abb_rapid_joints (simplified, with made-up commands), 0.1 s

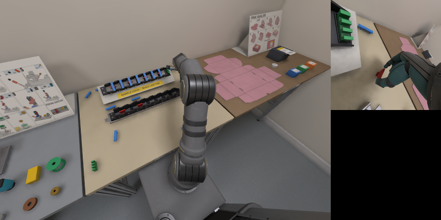R joints 31 27 7 84 -35 43 57, 528 -283 878, 0 1 -100, 48 -88 0, 23, tips 12 15 105, 12 64 105, 5 37 62. Torso joints 409. Base. Head -27 52. Camera 7 123 1375, 55 -29 -78, -46 -89 0
MoveAbsJ [30.8,27.4,6.6,83.9,-35.4,42.8,56.6], v10, fine, tool0;
g_MoveTo 23.2;
Set_thumb [12.3,14.6,104.6];
Set_index [12.5,64.2,105.3];
Set_middle [5.1,36.6,62.1];
Set_torso [409.2];
Set_base [0.0,0.0,0.0];
Set_head [-27.3,51.7];

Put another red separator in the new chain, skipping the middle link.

MoveAbsJ [30.6,27.6,6.3,84.4,-35.8,42.1,57.1], v40, fine, tool0;
g_MoveTo 17.2;
Set_thumb [12.3,19.0,104.6];
Set_index [12.5,59.3,105.3];
Set_middle [5.2,36.6,62.2];
Set_base [0.2,0.0,0.0];
